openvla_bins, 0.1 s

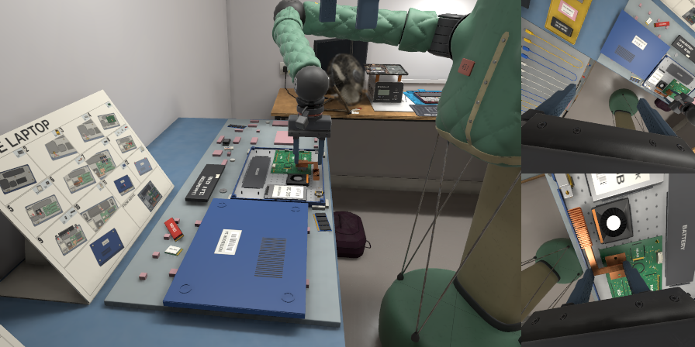R 132 -39 1013, 2 90 43, -99 -4 12, 53. L 100 -189 435, 2 90 44, -18 -43 89, 110. Base. Camera 467, -1 -90 -44

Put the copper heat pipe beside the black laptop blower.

128 130 130 128 128 128 100 128 128 128 128 128 128 255 128 128 128
